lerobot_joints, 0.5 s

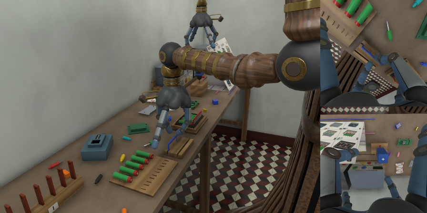R joints 91 63 -103 105 60 -85 -26, 517 -542 281, 0 0 -100, 71 71 0, 121, tips 0 -70 179, 146 0 158, 0 70 179, -146 0 158. L joints -19 -14 -4 106 -1 -92 -156, 394 94 76, 0 0 -100, 100 0 0, 13, tips 0 17 179, 146 0 158, 0 -16 179, -143 0 160. Torso joints 634. Base. Camera 35 820 513, 46 -80 -39, -88 -47 -5
{"right_j1.pos": 90.8, "right_j2.pos": 63.1, "right_j3.pos": -103.4, "right_j4.pos": 104.9, "right_j5.pos": 60.3, "right_j6.pos": -85.2, "right_j7.pos": -26.3, "right_grip.pos": 62, "right_thumb_x.pos": 0.0, "right_thumb_y.pos": -70.4, "right_thumb_z.pos": 178.7, "right_index_x.pos": 146.1, "right_index_y.pos": 0.0, "right_index_z.pos": 157.5, "right_middle_x.pos": 0.0, "right_middle_y.pos": 70.1, "right_middle_z.pos": 178.9, "right_ring_x.pos": -146.1, "right_ring_y.pos": 0.0, "right_ring_z.pos": 157.5, "left_j1.pos": -19.3, "left_j2.pos": -14.4, "left_j3.pos": -4.2, "left_j4.pos": 106.2, "left_j5.pos": -0.9, "left_j6.pos": -91.6, "left_j7.pos": -156.4, "left_grip.pos": 7, "left_thumb_x.pos": 0.0, "left_thumb_y.pos": 16.6, "left_thumb_z.pos": 178.8, "left_index_x.pos": 145.7, "left_index_y.pos": 0.0, "left_index_z.pos": 157.7, "left_middle_x.pos": -0.4, "left_middle_y.pos": -16.1, "left_middle_z.pos": 178.6, "left_ring_x.pos": -143.5, "left_ring_y.pos": 0.0, "left_ring_z.pos": 159.8, "t1.pos": 633.6, "forward.pos": 0.0, "left.pos": 0.0, "turn_left.pos": 0.0}

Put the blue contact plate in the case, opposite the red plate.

{"right_j1.pos": 90.8, "right_j2.pos": 63.1, "right_j3.pos": -103.4, "right_j4.pos": 104.9, "right_j5.pos": 60.3, "right_j6.pos": -85.2, "right_j7.pos": -26.3, "right_grip.pos": 62, "right_thumb_x.pos": 0.0, "right_thumb_y.pos": -70.1, "right_thumb_z.pos": 178.7, "right_index_x.pos": 146.1, "right_index_y.pos": 0.0, "right_index_z.pos": 157.6, "right_middle_x.pos": 0.0, "right_middle_y.pos": 70.6, "right_middle_z.pos": 178.9, "right_ring_x.pos": -146.1, "right_ring_y.pos": 0.0, "right_ring_z.pos": 157.6, "left_j1.pos": -19.3, "left_j2.pos": -14.3, "left_j3.pos": -4.1, "left_j4.pos": 102.4, "left_j5.pos": -0.9, "left_j6.pos": -87.6, "left_j7.pos": -156.0, "left_grip.pos": 7, "left_thumb_x.pos": 0.0, "left_thumb_y.pos": 16.9, "left_thumb_z.pos": 178.9, "left_index_x.pos": 146.4, "left_index_y.pos": 0.0, "left_index_z.pos": 157.8, "left_middle_x.pos": -0.4, "left_middle_y.pos": -16.9, "left_middle_z.pos": 179.0, "left_ring_x.pos": -147.3, "left_ring_y.pos": 0.0, "left_ring_z.pos": 156.0, "t1.pos": 633.6, "forward.pos": 0.1, "left.pos": -0.1, "turn_left.pos": 0.0}
